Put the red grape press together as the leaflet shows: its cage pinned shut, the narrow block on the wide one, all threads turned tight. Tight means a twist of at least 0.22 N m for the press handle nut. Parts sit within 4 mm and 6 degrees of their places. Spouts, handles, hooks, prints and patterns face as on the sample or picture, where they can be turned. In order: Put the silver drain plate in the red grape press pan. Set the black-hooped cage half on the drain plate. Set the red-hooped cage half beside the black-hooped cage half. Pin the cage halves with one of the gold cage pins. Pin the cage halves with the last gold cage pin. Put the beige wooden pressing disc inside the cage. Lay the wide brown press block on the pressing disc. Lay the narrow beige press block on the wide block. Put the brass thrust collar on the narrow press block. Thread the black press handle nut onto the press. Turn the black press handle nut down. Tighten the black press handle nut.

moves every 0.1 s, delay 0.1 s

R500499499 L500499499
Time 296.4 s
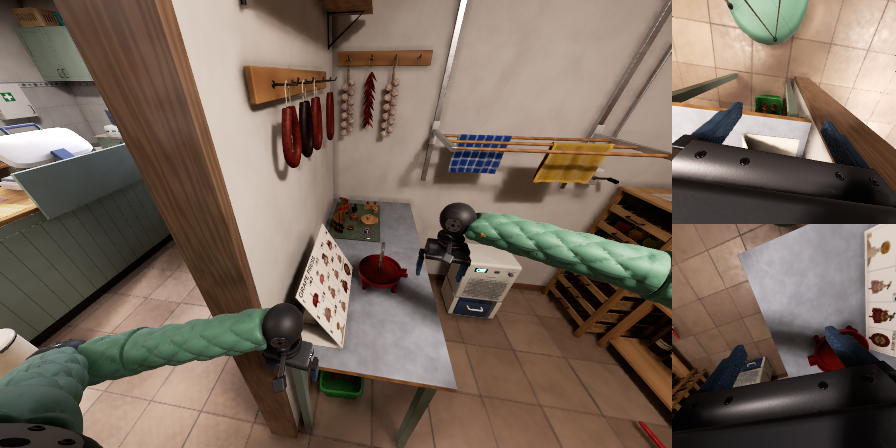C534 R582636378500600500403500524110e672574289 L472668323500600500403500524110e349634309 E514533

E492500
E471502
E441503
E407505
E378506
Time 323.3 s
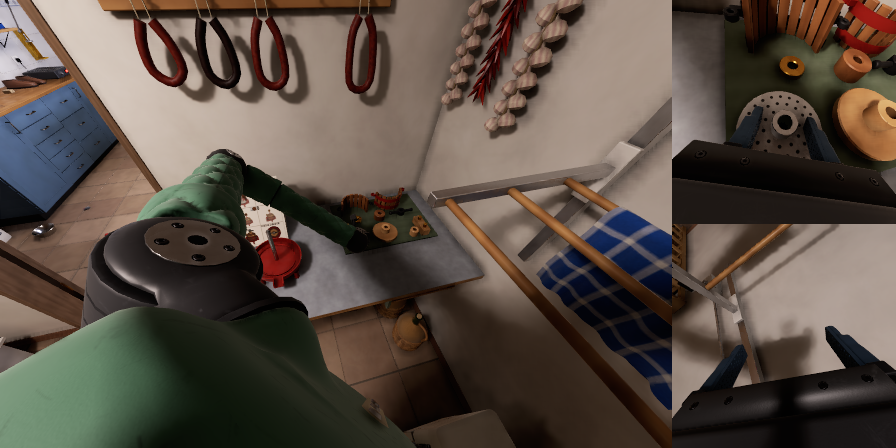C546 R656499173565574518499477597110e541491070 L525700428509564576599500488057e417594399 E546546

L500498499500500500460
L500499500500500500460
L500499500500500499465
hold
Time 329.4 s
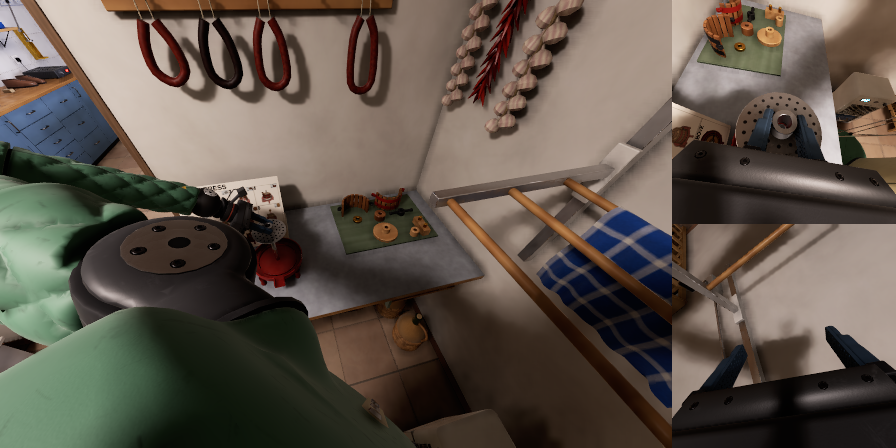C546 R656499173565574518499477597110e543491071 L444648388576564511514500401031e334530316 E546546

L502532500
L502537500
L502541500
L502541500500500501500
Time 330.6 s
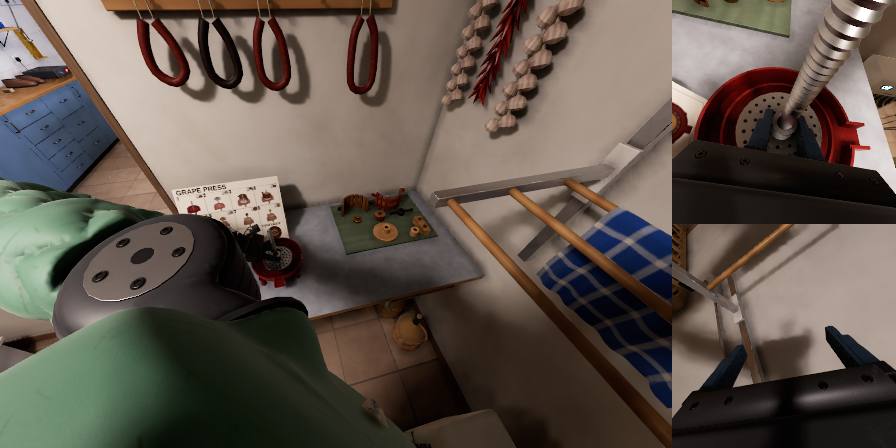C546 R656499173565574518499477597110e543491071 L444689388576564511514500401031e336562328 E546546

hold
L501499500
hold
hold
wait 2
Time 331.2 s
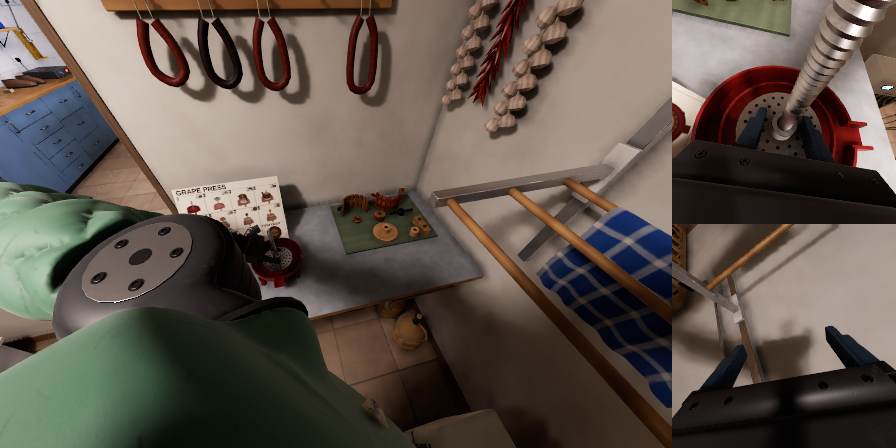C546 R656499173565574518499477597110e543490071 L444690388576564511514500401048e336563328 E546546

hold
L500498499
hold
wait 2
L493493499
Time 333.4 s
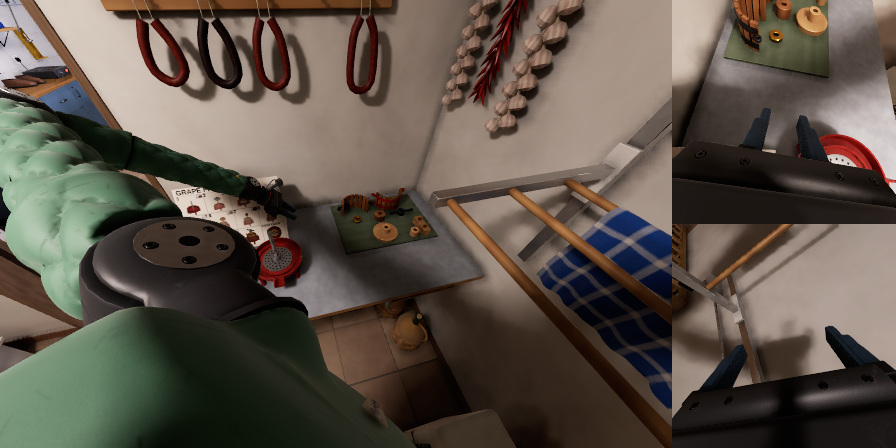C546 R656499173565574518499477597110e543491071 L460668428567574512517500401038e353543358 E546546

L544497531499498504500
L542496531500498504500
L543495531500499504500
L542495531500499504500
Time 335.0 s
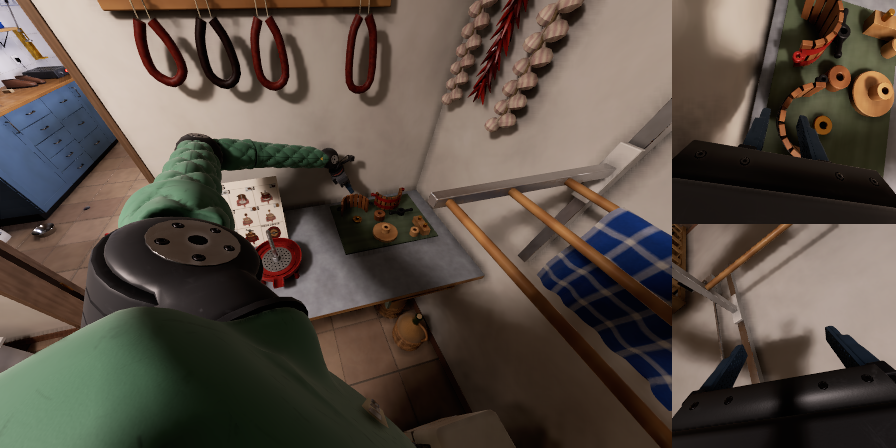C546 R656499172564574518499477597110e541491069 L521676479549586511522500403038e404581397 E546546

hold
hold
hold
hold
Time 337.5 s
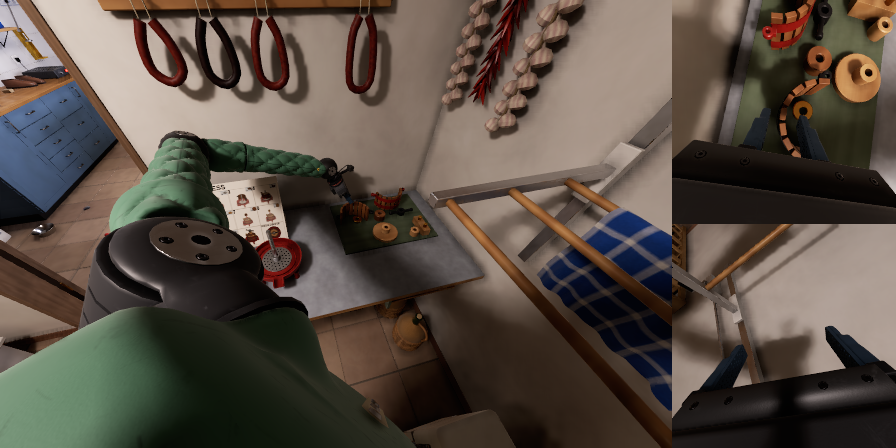C546 R656499172565574518499477597110e541491069 L519678463549586511521500402038e396578394 E546546

L504505500
L506512501500501500500
L506515501
L505513500e510506504
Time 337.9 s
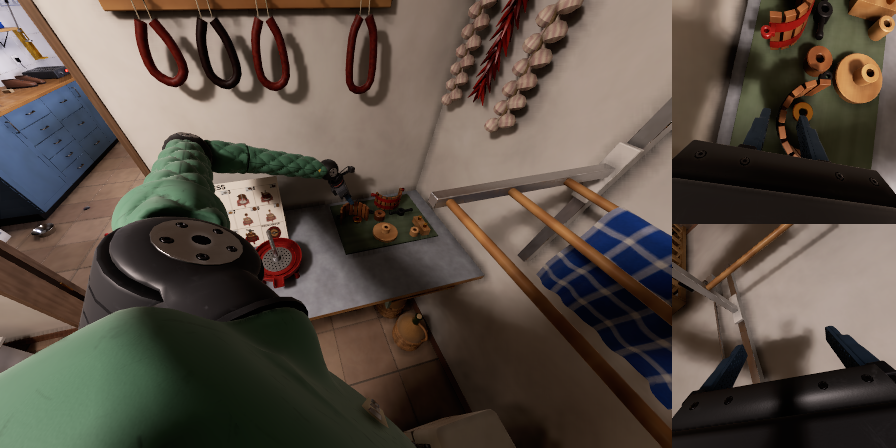C546 R656499173565574518499477597110e542491070 L521681464549586511521500402038e399580395 E546546

L505511499
L504508500
L501504499
hold
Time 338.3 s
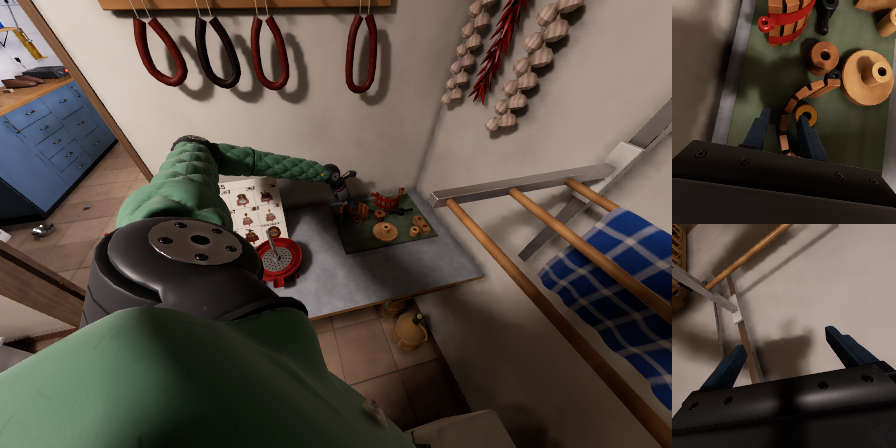C546 R656499172565574518499477597110e541491070 L523686464549586510521500402038e402582395 E546546

L500498499
L501498499500500500462
hold
L500498499
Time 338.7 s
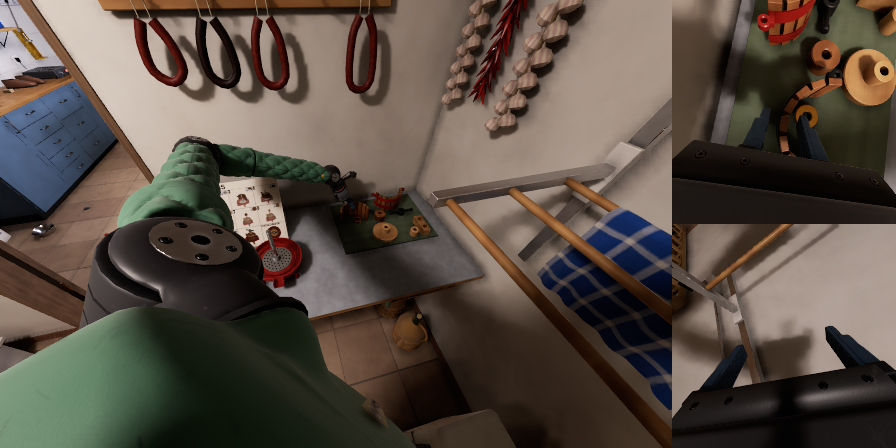C546 R656499172565574518499477597110e541491070 L523687464549586510521500402028e402583396 E546546

hold
hold
hold
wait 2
L500488499
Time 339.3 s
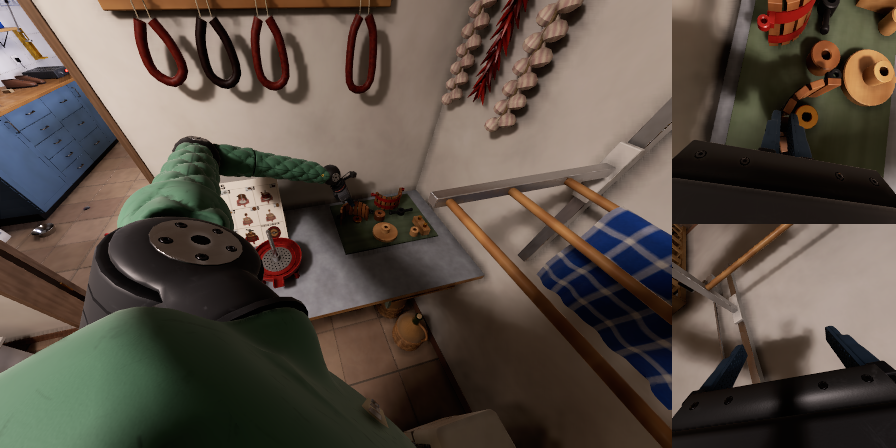C546 R656499172565574518499477597110e541491070 L523687464549586510521500402011e402583396 E546546

L498478497
L491471492
L481472485
L468479477
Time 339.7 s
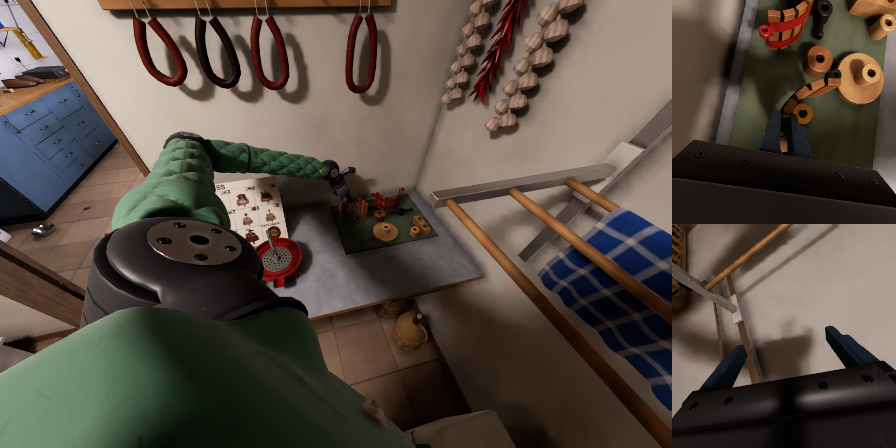C546 R656499172565574518499477597110e541491069 L520679462549587511521500402011e398579394 E546546

L458487471
L453490468
L453489468
L454488469499499500500
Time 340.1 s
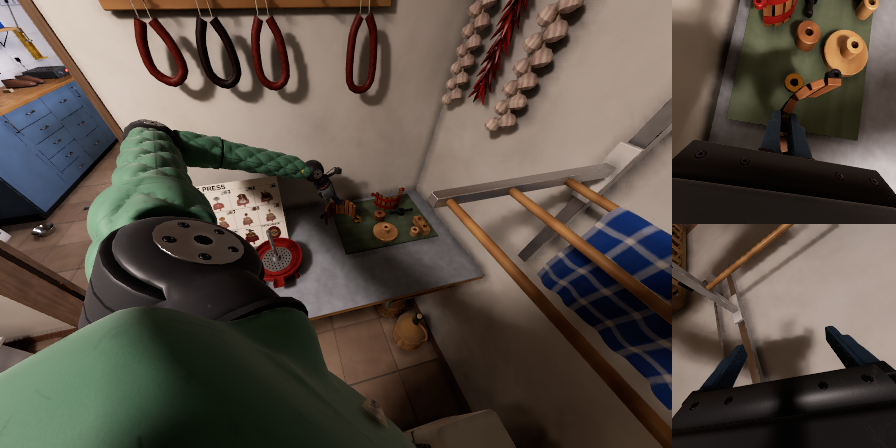C546 R656499172565574518499477597110e542491070 L500673450549586511521501402011e380565385 E546546

L456488469
L456486469
L455486469
L454486469e472468471
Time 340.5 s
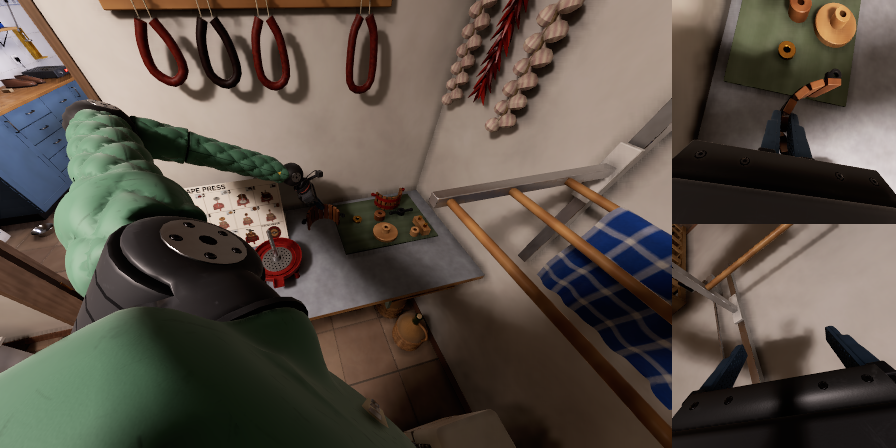C546 R656499173565574518499477597110e542491070 L484669439549586511522500402011e370554377 E546546

L454487468e473468469
L455488469
L454491469500499500500
L453495468
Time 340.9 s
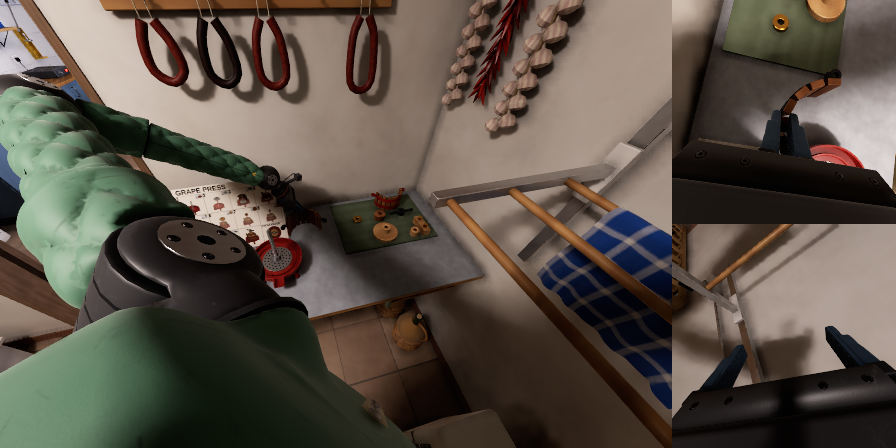C546 R656499173565574518499477597110e543491070 L462665425549586511522500403011e357537362 E546546

L453498468
L456502470
L460505473e484491472
L469506478e486497477
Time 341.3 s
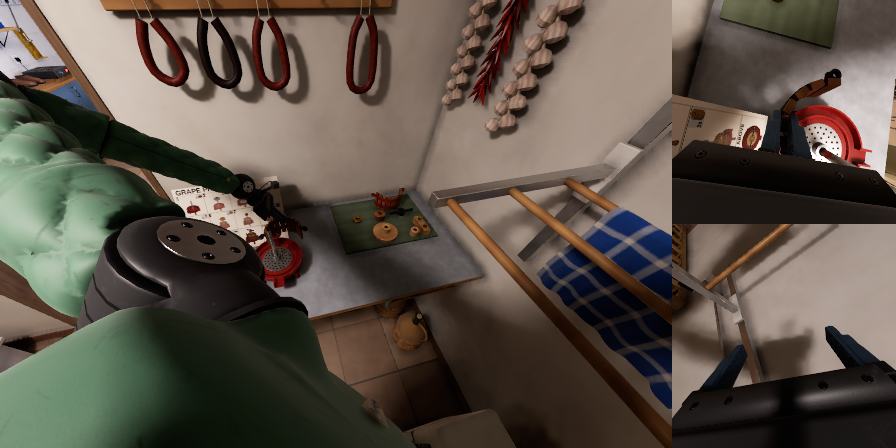C546 R656499173565574518499477597110e543490071 L445665414549586512523500403011e352529353 E546546

L480504485
L491501493
hold
L501498500
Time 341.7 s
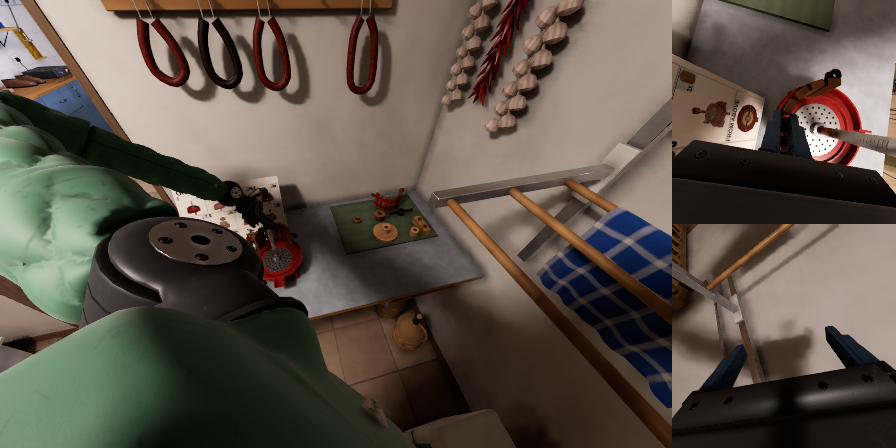C546 R656499173565574518499477597110e543491071 L438668409549586511523500403011e348528346 E546546

hold
hold
hold
L501498499
hold
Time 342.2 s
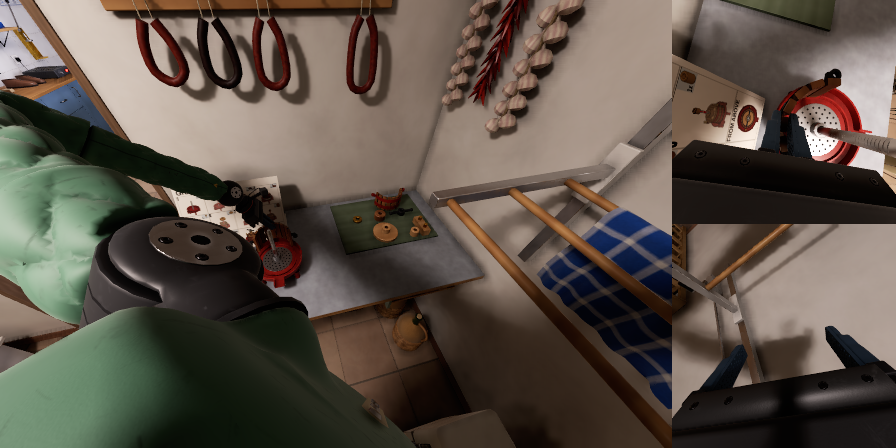C546 R656499173565574518499477597110e543491071 L438668409549586511523500403011e348528346 E546546

hold
hold
L502501493
L503505488
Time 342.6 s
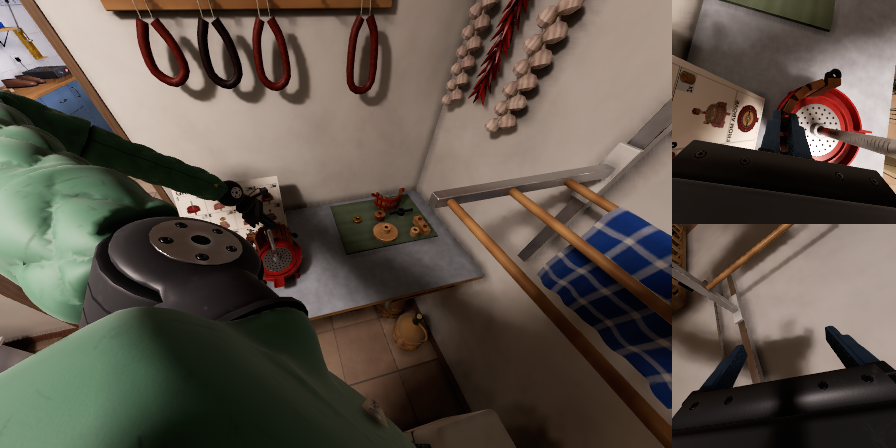C546 R656499173565574518499477597110e543491071 L438668409549586511523500403011e348528346 E546546

L503508486499501500500
L503510487
L503510491
L501511495
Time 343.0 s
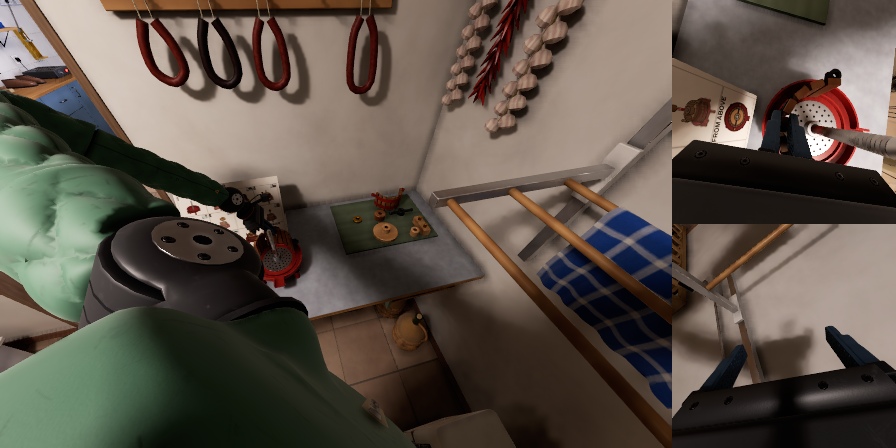C546 R656499173565574518499477597110e543491071 L439672404549586510522499402011e349528348 E546546

L501509499
L501507500
L501503499
L500502498500500500517
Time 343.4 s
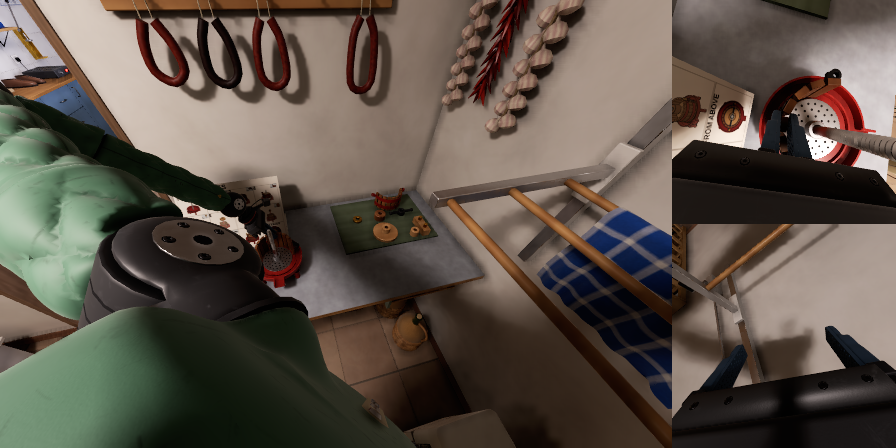C546 R656499173565574518499477597110e543491070 L439676404549586510522499402011e350531350 E546546

hold
hold
L501499499
hold
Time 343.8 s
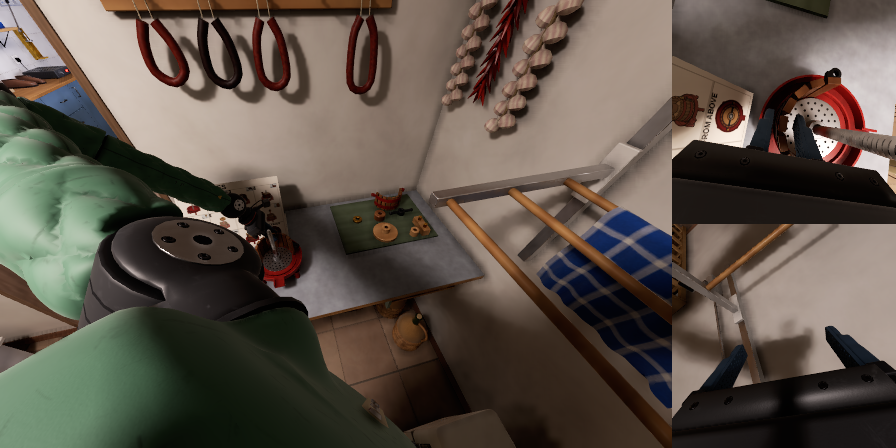C546 R656499173565574518499477597110e543491071 L439677404549586510522499402028e350531351 E546546

hold
hold
hold
L496490498
L491481498500500500510
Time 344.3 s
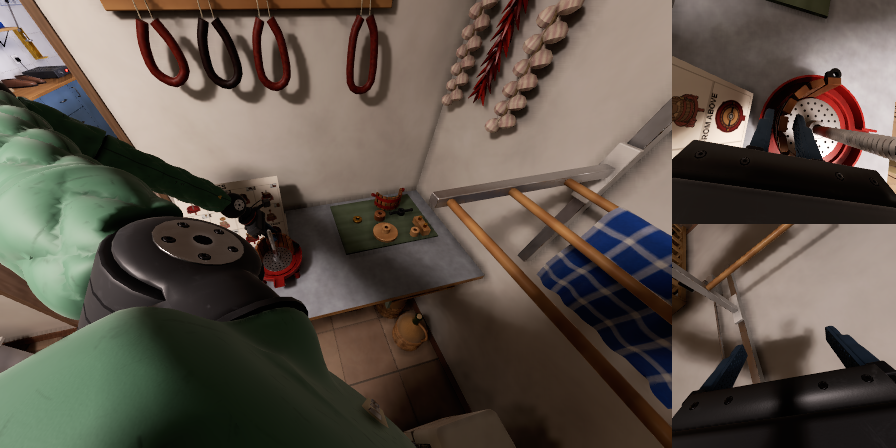C546 R656499173565574518499477597110e543491071 L439677403549586510522499402028e350531350 E546546

L490474500
L495473504
L507477515
L520484526e505505511
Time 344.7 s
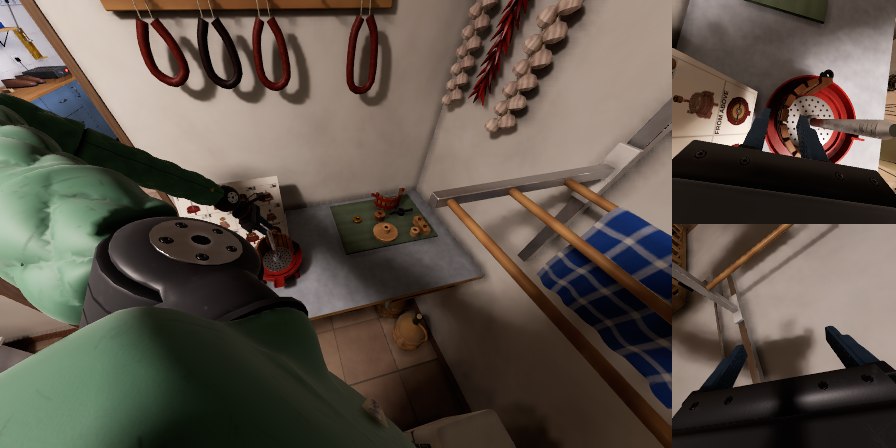C546 R656499173565574518499477597110e543491071 L436667405549586510522499402038e347526344 E546546

L532489535e510512522
L539491539e515515529
L542493537e517517531
L545494534501499500500e519520532
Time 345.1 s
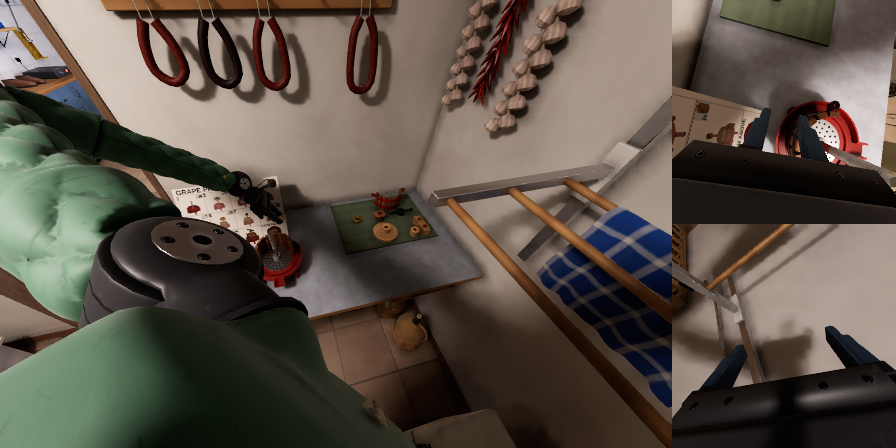C546 R656498173565574518499477597110e543490071 L447662417549586510522499402038e351530352 E546546

L547496530e520523532
L549498527e521528532
L551501522
L551502520
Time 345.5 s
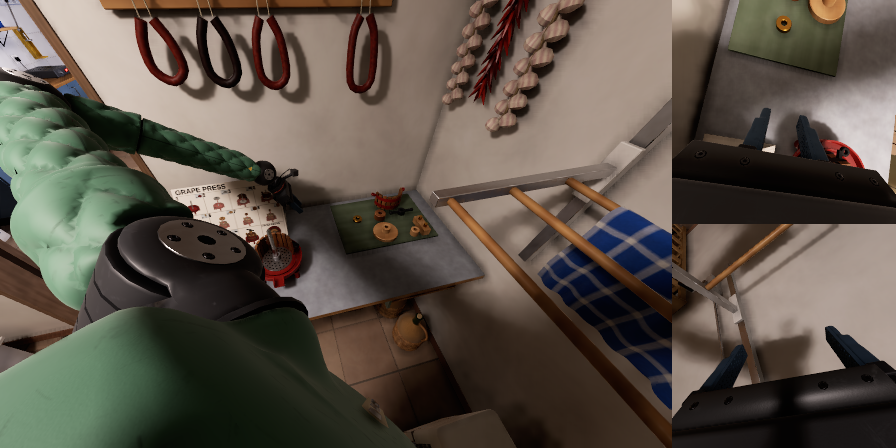C546 R657499173565574518499477597110e543490070 L469662432549586510522499403038e361542367 E546546

L552505518
L552505518500499500500
L553505517
L552504517501499500500
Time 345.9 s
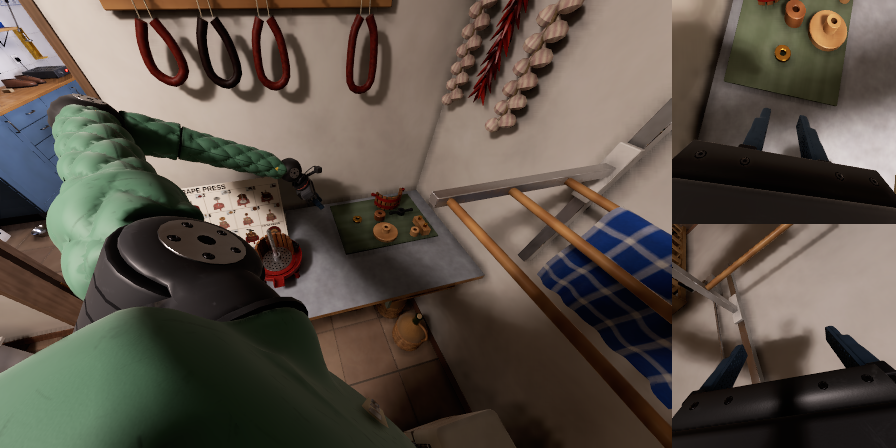C546 R656499173565574518499477597110e543490070 L489664439549586510523499403038e369553377 E546546

L553504517
L551504516
L552504517e537530523
L551504517e539527522
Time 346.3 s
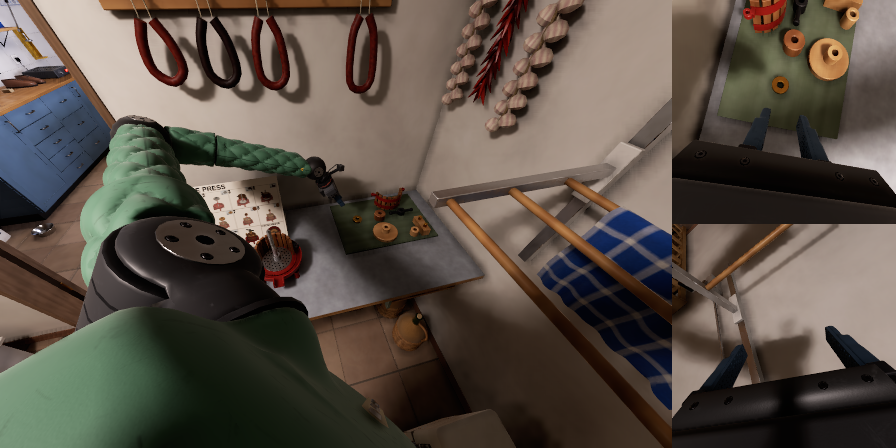C546 R656499173565574518499477597110e542491070 L514667447549586511523499403038e386570389 E546546

L552504517e543527522
L552504517501499500500
L552504518
L551503519
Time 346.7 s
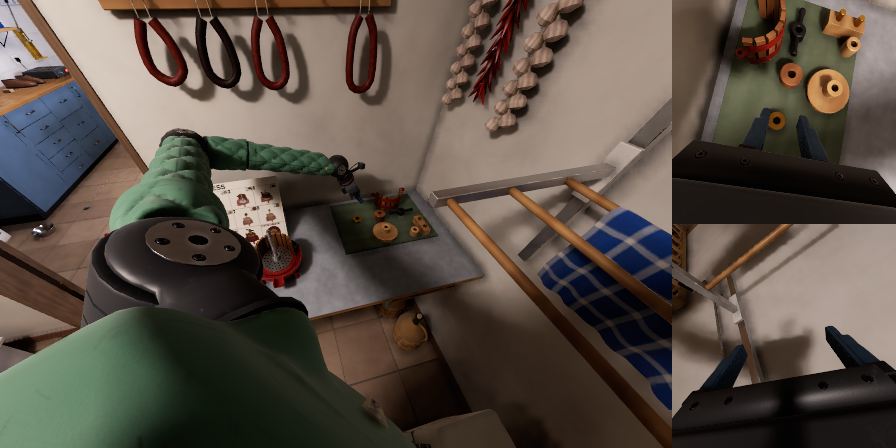C546 R656499173565574518499477597110e541491070 L536670455549586512524499403038e404581397 E546546

L550502520
L551501522
L551501523
L549502523e557515512
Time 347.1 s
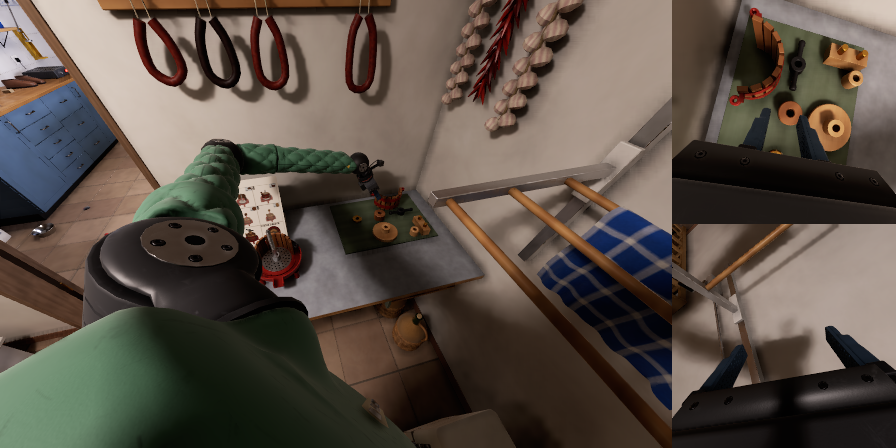C546 R656498172565574518499477597110e541491070 L554671463549586512524499403038e419588401 E546546

L541503520501499500500
L532505515
L519510508
L508513504
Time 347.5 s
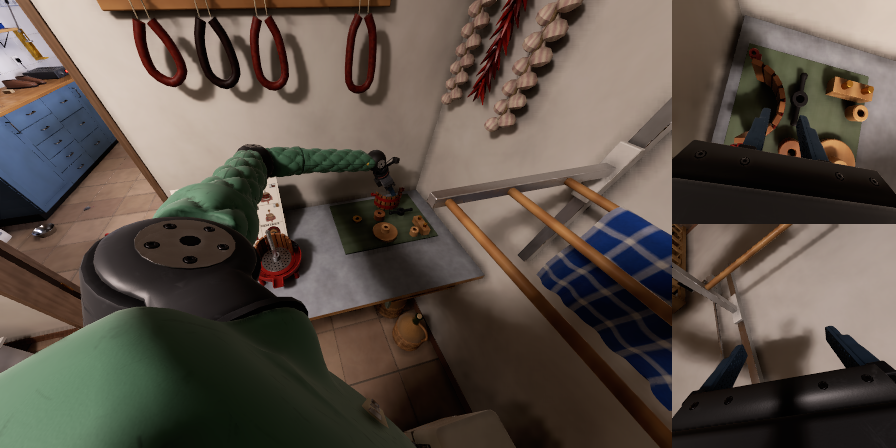C546 R655499172564574518500477597110e540491069 L573674472549586512525500403038e441595405 E546546

L501509501
hold
hold
hold
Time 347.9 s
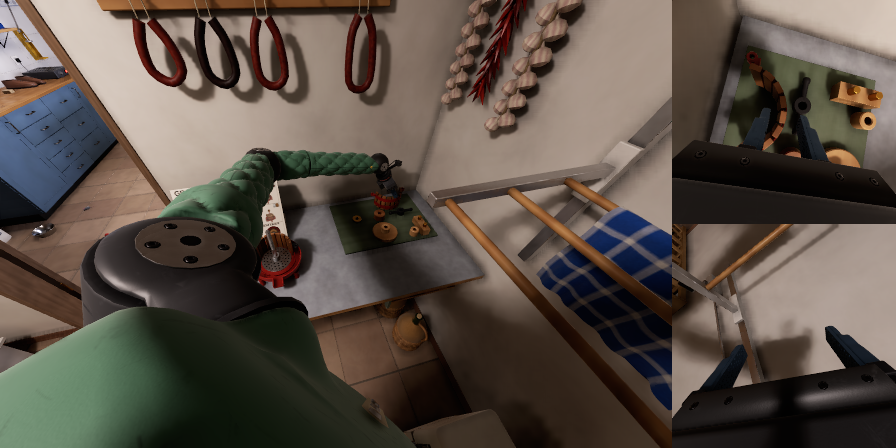C546 R655499172565574518499477597110e540491069 L574678473549586512525500403038e442596404 E546546

L501505499
L502512499
L504515499
L504513500
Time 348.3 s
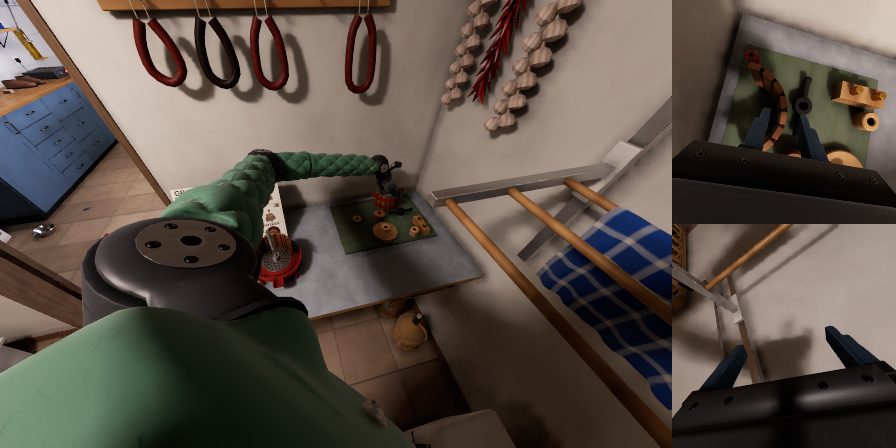C546 R655499172565574518499477597110e540491070 L575681473549586512525500403038e443597404 E546546

L503511500
L502509499
L501505499
hold
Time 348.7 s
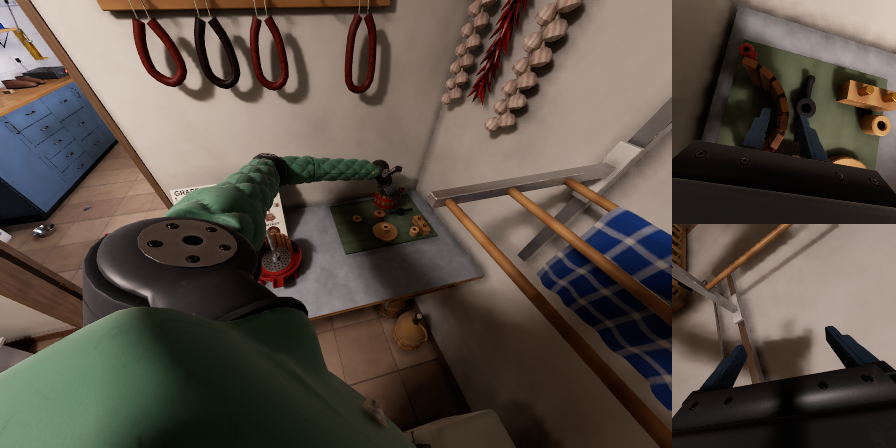C546 R655499172565574518499477597110e540491069 L576686473549586512525500403038e446600404 E546546

L500498499
L500498499500500500462
hold
hold
